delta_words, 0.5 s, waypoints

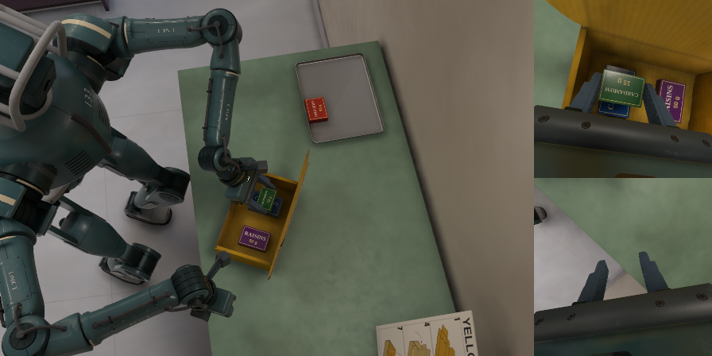R -132 1250 186, 16 99 -5, 94 -17 -30, 45. L -27 1344 477, 56 81 -18, -31 0 -95, 59. Base. Camera 2215, -2 93 37, 100 2 0

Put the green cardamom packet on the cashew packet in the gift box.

R left 1 up 1 tipaway 0 L down 26 tipaway 0 close 5 B500500500
